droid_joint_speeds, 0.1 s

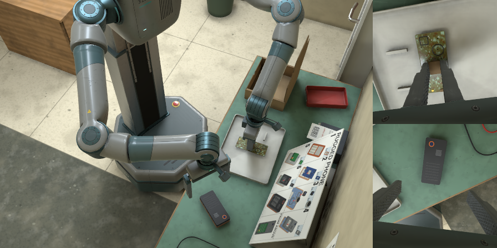R joints 69 38 -70 87 -107 95 -120, 670 -263 153, 0 0 -100, -24 -97 0, 128. L joints 89 9 -126 82 94 -54 96, 618 33 22, 0 0 -100, 41 -91 0, 21. Torso joints 793. Camera 1106 -685 1428, -44 35 -83, 67 74 -4

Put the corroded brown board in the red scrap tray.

[0.00, 0.00, 0.00, 0.00, 0.00, 0.00, 0.00, 0.00, 0.22, 0.17, 0.13, 0.13, 0.14, -0.20, -0.05, 0.87, 0.000]
